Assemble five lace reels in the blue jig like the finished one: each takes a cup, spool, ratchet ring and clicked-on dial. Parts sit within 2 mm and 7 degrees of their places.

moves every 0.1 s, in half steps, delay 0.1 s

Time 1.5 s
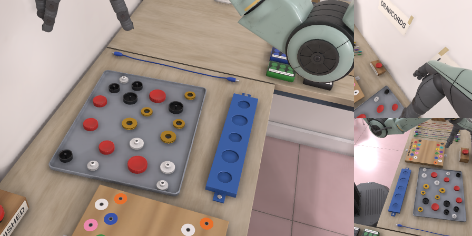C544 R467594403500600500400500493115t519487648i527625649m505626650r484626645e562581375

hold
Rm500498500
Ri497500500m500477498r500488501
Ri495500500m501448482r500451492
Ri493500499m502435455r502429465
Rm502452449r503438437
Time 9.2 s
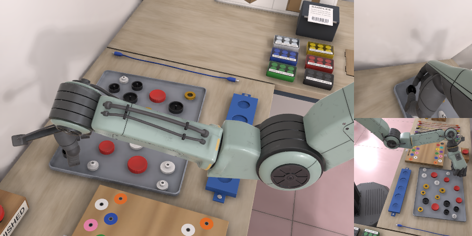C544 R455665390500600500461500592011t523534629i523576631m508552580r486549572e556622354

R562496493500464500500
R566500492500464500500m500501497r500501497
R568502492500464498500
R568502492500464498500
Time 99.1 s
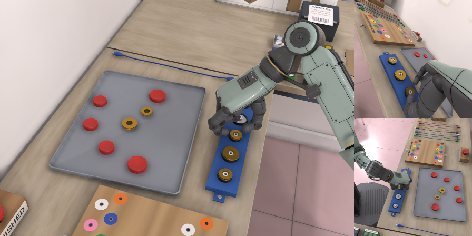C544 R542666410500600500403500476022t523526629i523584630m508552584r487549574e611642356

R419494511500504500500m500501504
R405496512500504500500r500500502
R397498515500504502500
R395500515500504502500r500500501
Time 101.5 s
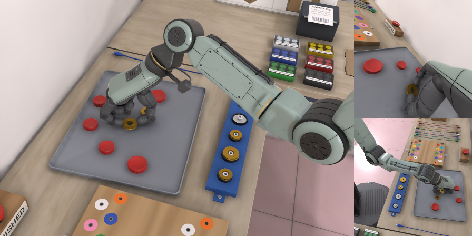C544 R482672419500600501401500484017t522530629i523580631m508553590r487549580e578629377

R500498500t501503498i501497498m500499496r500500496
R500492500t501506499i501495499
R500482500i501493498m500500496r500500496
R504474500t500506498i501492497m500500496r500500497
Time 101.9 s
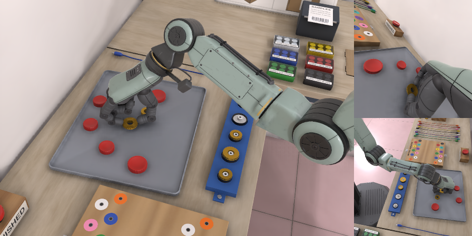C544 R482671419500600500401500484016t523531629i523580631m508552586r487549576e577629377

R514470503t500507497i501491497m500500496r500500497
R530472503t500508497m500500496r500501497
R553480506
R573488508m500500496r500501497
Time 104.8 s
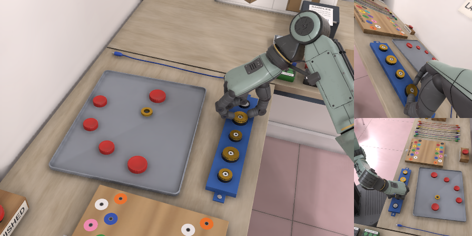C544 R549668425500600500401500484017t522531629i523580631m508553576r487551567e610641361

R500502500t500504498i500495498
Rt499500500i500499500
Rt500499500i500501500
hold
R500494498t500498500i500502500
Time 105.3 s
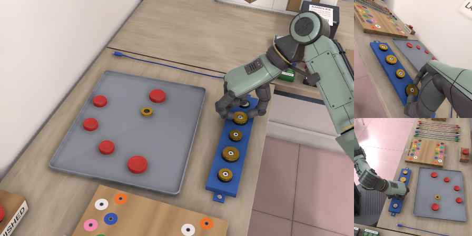C544 R549668425500600500401500484017t522530629i523580631m508553576r487551567e610641361

R496488498t500496500i499505500m500499505r500498504
R484484501500502500500t500498499i499504499m500500507r500499506
R470486503m500500507r500499506
R446490507500502500500m500500507r500499507
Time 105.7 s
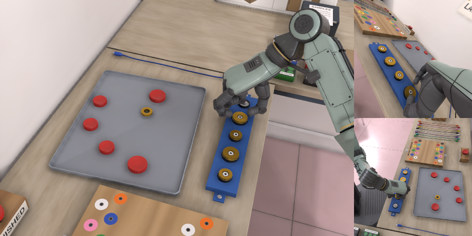C544 R546665425500600500401500485022t522527629i522584631m508553581r487550572e609640363

R426494506500504500500m500500507r500499506
R412496507500504500500r500499505
R406498508
R404500508500504502500
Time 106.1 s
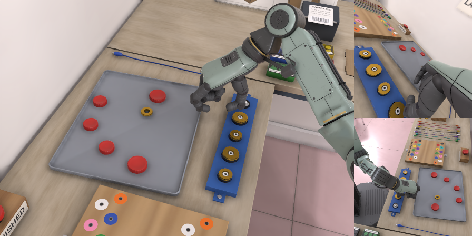C544 R529664427501600500401501487022t522527628i522585630m508553589r487548579e601638370

R404500508
R404498508502504502500
R404500508502504502500
R412506507500504502500
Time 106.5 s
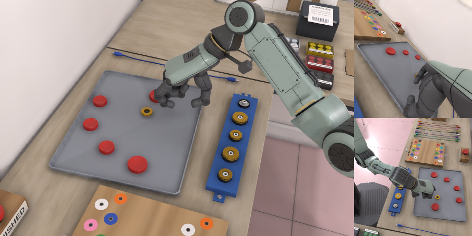C544 R508664429501600500401501490022t522527628i522585630m508553589r487548579e589634377

R422510507500504502500
R444516505
R464520503502502502500
R482518502
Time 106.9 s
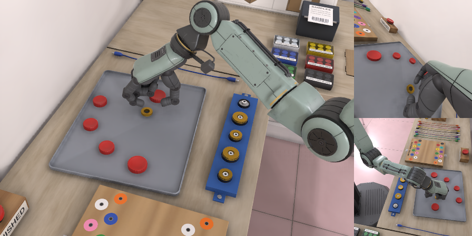C544 R493667430501600500400501492022t522527628i522585630m508553589r487548579e582630380

R496510500500502502500
R500506500
hold
hold
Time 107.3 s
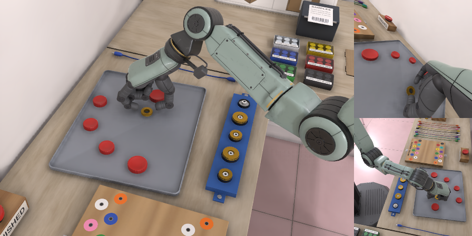C544 R491670430500600500400500493022t522527628i522585630m508553589r487548579e582630379

hold
R502506500t500503500i500497500
R502512500t500505500i501495500
R500512500
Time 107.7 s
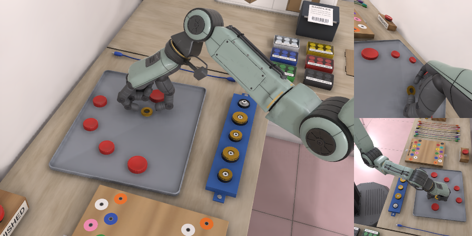C544 R491671430500600500400500493019t522530629i523582630m508553589r487548579e582630379

R500506500t500503500i501495500
R500502500t500502500i500495500
Ri500495500
Rt500502500i500495500
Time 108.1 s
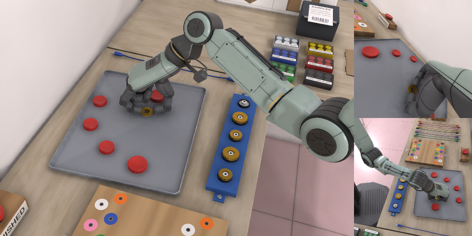C544 R491672430500600500400500493012t522533629i523576630m508553589r487548579e582630379

Rt500503500i501495500
Rt500500499i500499499
Rt501504498i501497498m500500498r500500498
R500498500t501506497i501494496m500500496r500500496
R500492500t500507498i501493497
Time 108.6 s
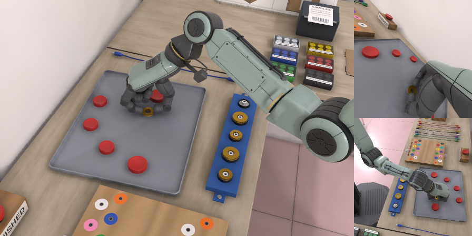C544 R491672430500600500400500493011t523534629i524576631m508553588r487548578e582630379

R500482500t500507497i501491496m500500496r500500496
R504474500m500500496r500500497
R516472503m500500496r500500497
R533472505m500500496r500501497
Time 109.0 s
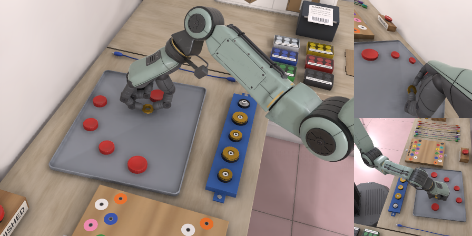C544 R492667430500600500400500493011t523534629i523576631m508553583r487548574e583630379

R559480509
R579488513m500500496r500501497
R594494516
R602498515m500501497r500501497
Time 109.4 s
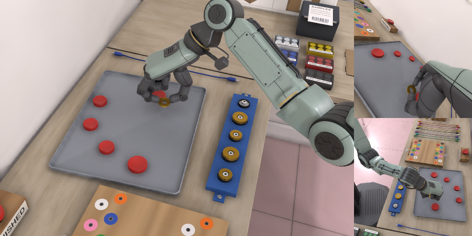C544 R507663433500600500400500493011t523534629i524575631m508553578r487550570e591634377

R604502515
R604502517
R604502517m500500499r500501499
R602502517
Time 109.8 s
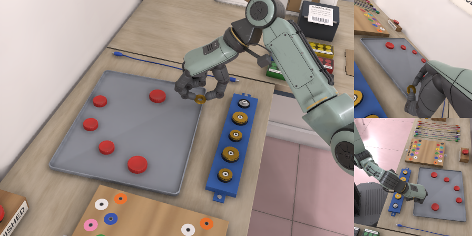C544 R530663436499600500400499493011t523534629i524575631m508554576r487550568e602637374

R596504516
R583506513
R561510511
R539510507
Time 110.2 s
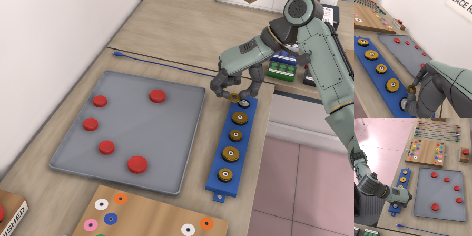C544 R549664439499600500400499493011t523534629i524575631m508554576r487551567e608639371

R520508504
hold
R500502500
hold
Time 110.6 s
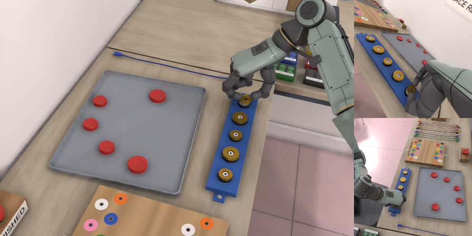C544 R553666440500600500400500493011t523534629i524575631m508554576r487551567e609639371

hold
hold
R500502500
R500506500
R500508500
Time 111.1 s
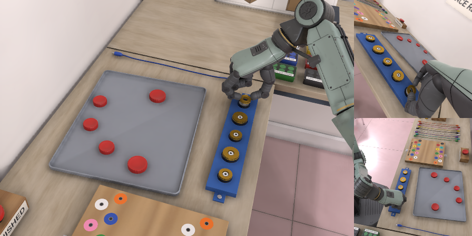C544 R553666440500600500400500493011t523534629i524575631m508554576r487551567e609639371

R500508500
R500506500
R500504500
R500502500
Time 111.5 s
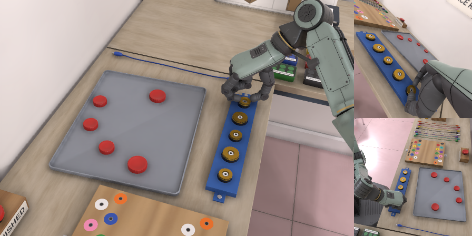C544 R553668440500600500400500493011t523534629i524575631m508554576r487551567e609639371

hold
hold
R500502500t500504498i501496498
Rt499500500i500499500
Rt500499500i500501500
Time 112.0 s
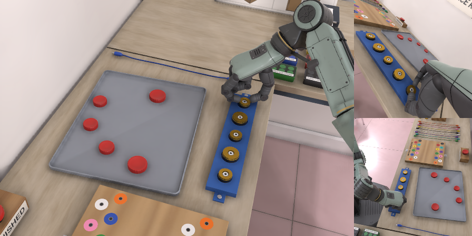C544 R553668440500600500400500493011t523534629i524576631m508554576r487551567e609639371

R500498500
R500492500t501498500i500502500
R496486498t500496500i499505500m500499505r500498504
R485486491t500493501i499508500m500499507r500497507
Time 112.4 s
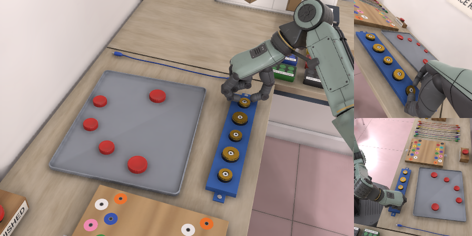C544 R553667440500600500400500493014t523532629i523578631m508553576r487551568e609639371

R473488484500498500500t499493501i499509500m500500507r500497508
R452490476t499496500m500500507r500499507
R431492468500498502500m499500507r500500505
R418496459500496502500t500500499r500500504
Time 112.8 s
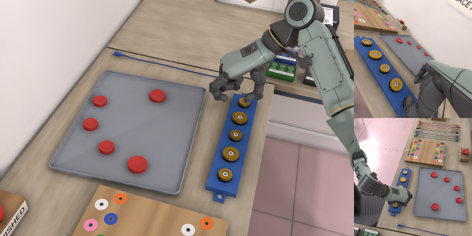C544 R542664435500600500400500492025t522526630i522587631m508553586r487548577e606639370

R414500455
R412500455500498500500m500500501r500500501
R412498455
R412500455500498502500
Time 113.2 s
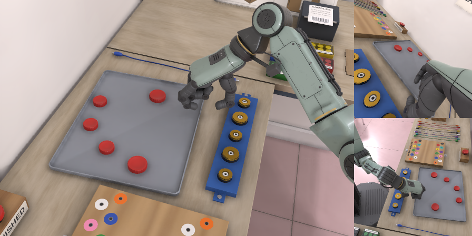C544 R523664425501600500400501490025t522526629i522587631m508553589r487548579e600638369

R414502455500496502500
R414500455
R412498455500498502500
R412500455
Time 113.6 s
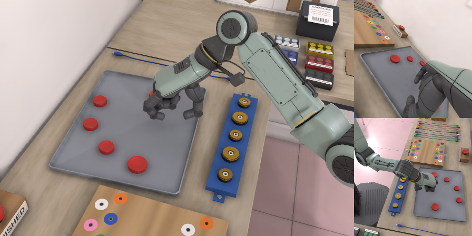C544 R503664415501600500401501488025t522526629i522587631m508553589r487548579e592636369

R412500457500498502500
R412500457
R412500455500498502500
R418504459
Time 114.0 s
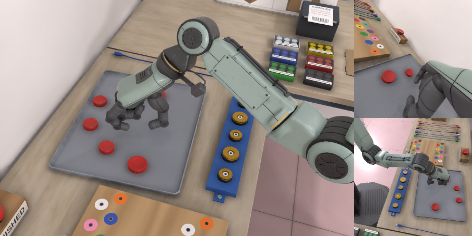C544 R483664405501600500401501486025t522526629i522587631m508553589r487548579e581633370

R431510466500498502500
R450518474
R469520485498498502500
R483516493
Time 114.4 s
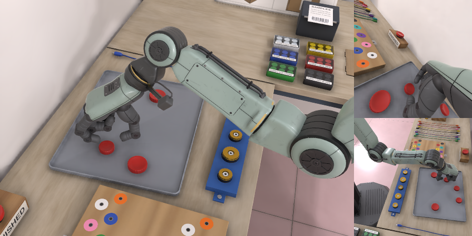C544 R471668399501600500401501485025t522526629i522587631m508553589r487548579e574630369

R496512498
R500506500
hold
hold
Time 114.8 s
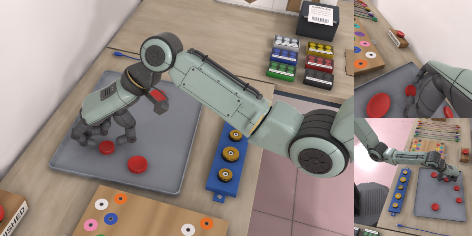C544 R471669399500600500401500485025t522526629i522587631m508553589r487548579e574630369

R500506500t500502500i500498500
R500512500t500505500i501495500
R500512500t500505500i501495500
R500506500i501495500
